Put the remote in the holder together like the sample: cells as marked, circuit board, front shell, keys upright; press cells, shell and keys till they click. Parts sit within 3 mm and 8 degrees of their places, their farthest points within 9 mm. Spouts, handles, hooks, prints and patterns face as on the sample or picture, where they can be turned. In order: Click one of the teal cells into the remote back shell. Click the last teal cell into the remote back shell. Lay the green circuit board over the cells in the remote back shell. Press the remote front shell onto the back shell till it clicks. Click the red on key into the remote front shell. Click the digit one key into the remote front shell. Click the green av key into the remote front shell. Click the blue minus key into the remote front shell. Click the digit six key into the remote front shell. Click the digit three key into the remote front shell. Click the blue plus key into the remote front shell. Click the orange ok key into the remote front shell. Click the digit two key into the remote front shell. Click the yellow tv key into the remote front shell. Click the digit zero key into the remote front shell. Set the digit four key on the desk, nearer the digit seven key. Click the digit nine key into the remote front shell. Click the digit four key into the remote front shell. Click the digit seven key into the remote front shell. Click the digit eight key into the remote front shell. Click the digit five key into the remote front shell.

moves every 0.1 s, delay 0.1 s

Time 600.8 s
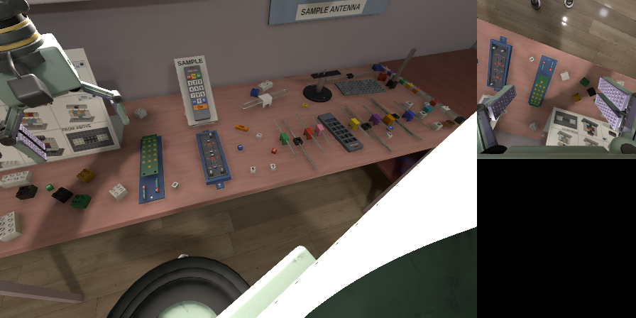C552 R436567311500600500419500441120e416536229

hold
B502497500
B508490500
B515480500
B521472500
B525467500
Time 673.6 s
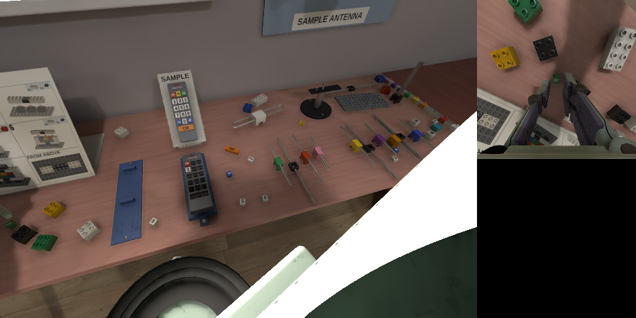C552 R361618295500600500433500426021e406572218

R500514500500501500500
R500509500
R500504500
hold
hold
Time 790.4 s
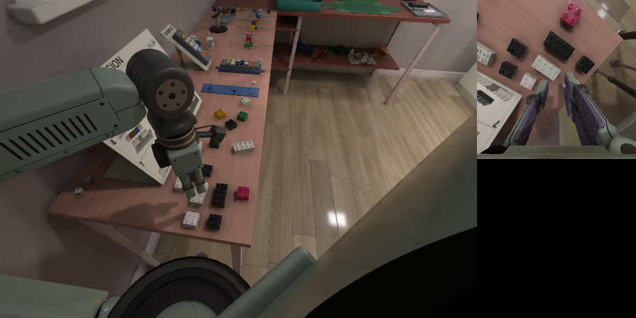C552 R476603311500600500544500410026e410546249

B505509487
B502505493
hold
hold
hold
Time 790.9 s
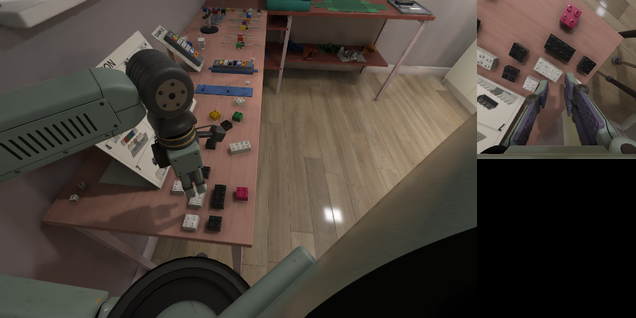C552 R476603311500600500544500410026e409546250

hold
R494500499501497499500
R487501497501494497500
R475502494503489495500
R462503493504484493500
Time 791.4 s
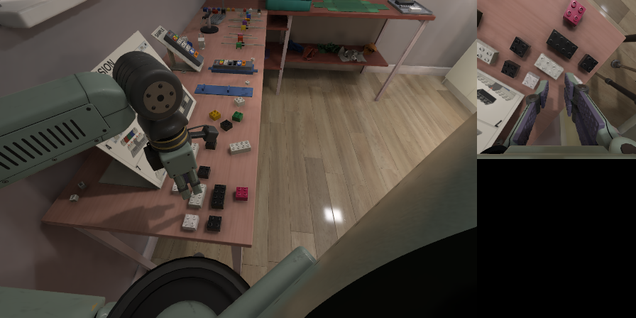C552 R468603309505600503554500416026e407550242

R449504490507478492500
R441505489508474491500
R439505488510473491500
R438505490510473492500
R437505493510475494500
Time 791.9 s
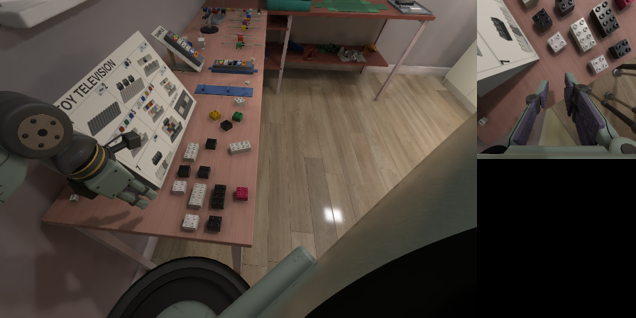C552 R441606304515596522584500446026e412571205

R439505496509479496500
R443506500509482497500
R446506504508484498500
R448506507507487499500
R450506509506489499500
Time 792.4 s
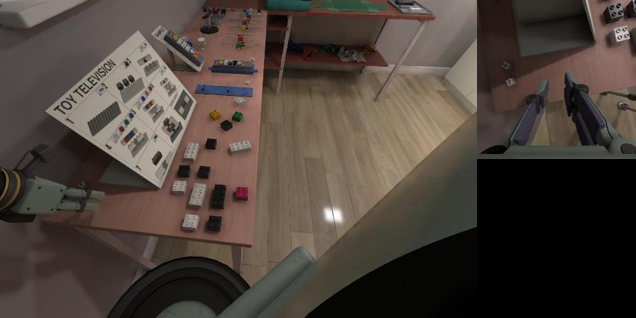C552 R410609304511590541597499475026e417583194

R454507513505490500500
R458507520505491500500
R469507529504493500500
R481506536503496501500
R494506540502498501500
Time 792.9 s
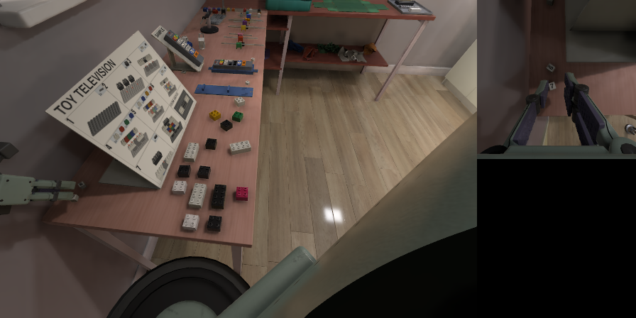C552 R391612315506587549599499489026e413586202

R501505540
R505504540
R505504537500500501500
R504503529
R503502520
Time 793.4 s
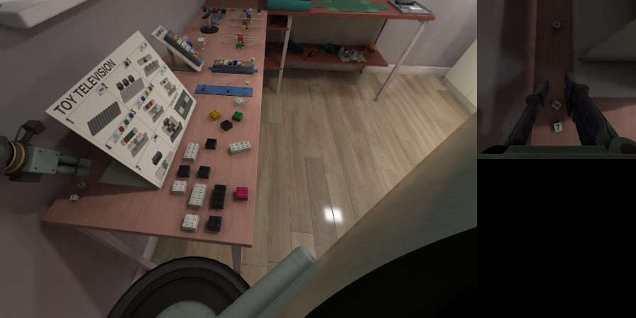C552 R393615334505587550599500490026e406584217

R502501510
hold
hold
hold
R500500506
R501500513
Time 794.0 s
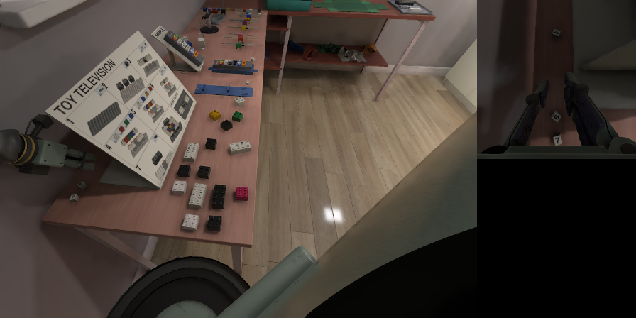C552 R393615337505587550599500490026e405584220

R503500522
R504500528
R504500531
R503500532
R503500531
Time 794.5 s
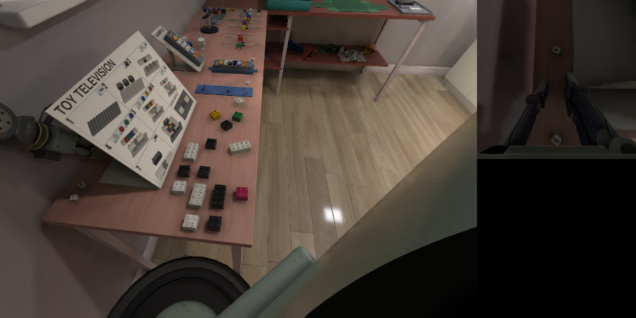C552 R394615351505587550599500490026e402582233

R503500530
R503500524
R502500517
R501500508
hold
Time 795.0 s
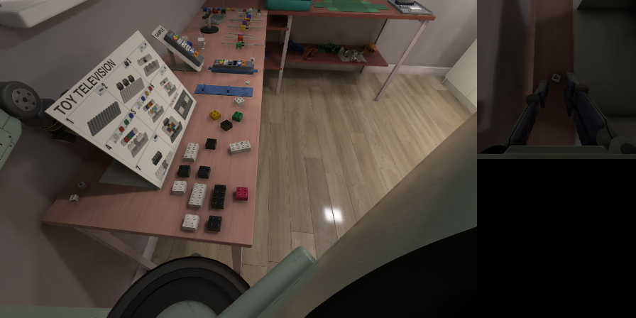C552 R395615362505587550599500490026e402581244

hold
R500502502500504500500
R499504505500508500500
R500509507500507500500
R500512507500504500500
